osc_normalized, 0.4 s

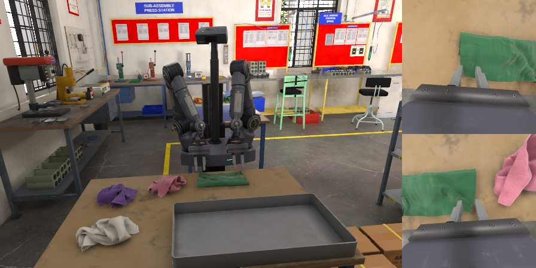R 344 -129 58, 41 1 -91, -1 -100 -1, 30. L 345 75 58, 40 0 -92, -1 -100 0, 30. Base. Camera 1583 -213 665, -95 7 -32, 8 100 -3

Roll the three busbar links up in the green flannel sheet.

[0.044, -0.081, 0.173, -0.006, 0.169, -0.003, 0.46, 0.069, -0.025, 0.093, 0.033, 0.165, -0.105, 0.34, 0.000, 0.000, 0.000]
